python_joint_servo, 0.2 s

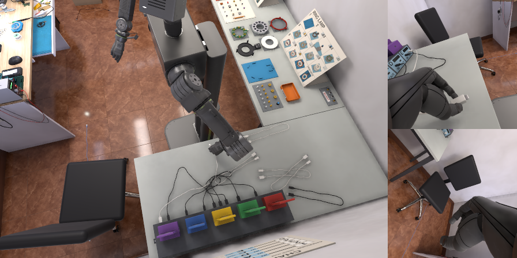R joints 2 101 -55 128 144 7 -114, 336 -340 1040, 39 -18 -90, 42 91 0, 15, tips 13 20 105, 13 59 105, 6 37 62, -8 34 55, -18 33 50. L joints -48 57 -62 88 85 59 -3, -32 309 833, 10 -32 -94, -95 -30 0, 3, tips 13 -27 104, 13 -48 106, 6 -37 56, -8 -35 50, -18 -34 45. Torso joints 930. Base. Camera 187 657 2103, -11 -36 -93, -95 32 -1
right.servo_j([0.037, 1.769, -0.955, 2.237, 2.514, 0.116, -1.991])
right.gripper.move(0.015)
right.move_thumb(0.013, 0.020, 0.105)
right.move_index(0.013, 0.059, 0.105)
right.move_middle(0.006, 0.037, 0.062)
right.move_ring(-0.008, 0.034, 0.055)
right.move_little(-0.018, 0.033, 0.050)
left.servo_j([-0.842, 0.999, -1.079, 1.543, 1.490, 1.028, -0.057])
left.gripper.move(0.003)
left.move_thumb(0.013, -0.027, 0.104)
left.move_index(0.013, -0.048, 0.106)
left.move_middle(0.006, -0.037, 0.056)
left.move_ring(-0.008, -0.035, 0.050)
left.move_little(-0.018, -0.034, 0.045)
torso.move(0.930)
base.move(0.000, 0.000, 0.000)

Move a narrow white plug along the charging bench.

right.servo_j([0.039, 1.769, -0.957, 2.237, 2.513, 0.115, -1.990])
right.move_middle(0.006, 0.036, 0.061)
right.move_little(-0.018, 0.033, 0.049)
left.servo_j([-0.881, 0.945, -0.968, 1.789, 1.769, 1.084, -0.249])
left.gripper.move(0.000)
left.move_thumb(0.015, -0.038, 0.101)
left.move_index(0.015, -0.037, 0.102)
left.move_middle(0.006, -0.038, 0.054)
left.move_ring(-0.009, -0.036, 0.048)
